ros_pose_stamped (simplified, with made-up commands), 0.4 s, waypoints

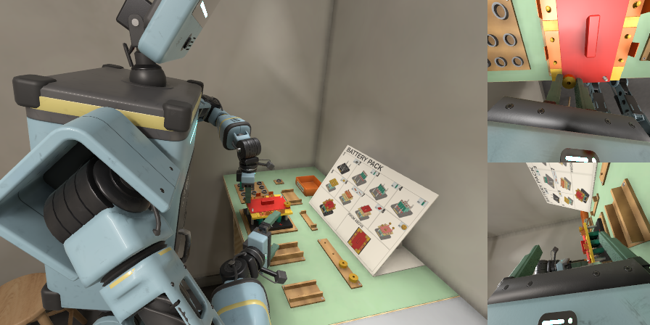R 328 62 129, 61 79 0, 1 -1 -100, 110. L 271 317 96, 0 0 -100, -13 -99 0, 24. Base. Camera 183 -563 633, 7 91 -40, 100 -8 0
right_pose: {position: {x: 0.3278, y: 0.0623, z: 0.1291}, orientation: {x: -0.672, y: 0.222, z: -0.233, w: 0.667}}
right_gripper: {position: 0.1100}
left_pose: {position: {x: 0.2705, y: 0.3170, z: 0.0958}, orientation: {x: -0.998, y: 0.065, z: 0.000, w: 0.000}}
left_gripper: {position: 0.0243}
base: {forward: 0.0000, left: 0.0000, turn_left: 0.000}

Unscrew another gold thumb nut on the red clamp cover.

right_pose: {position: {x: 0.3279, y: 0.0621, z: 0.1289}, orientation: {x: -0.672, y: 0.222, z: -0.233, w: 0.667}}
left_pose: {position: {x: 0.2718, y: 0.3165, z: 0.0958}, orientation: {x: -0.929, y: -0.370, z: -0.001, w: -0.004}}
left_gripper: {position: 0.0147}
base: {forward: -0.0001, left: 0.0000, turn_left: 0.000}
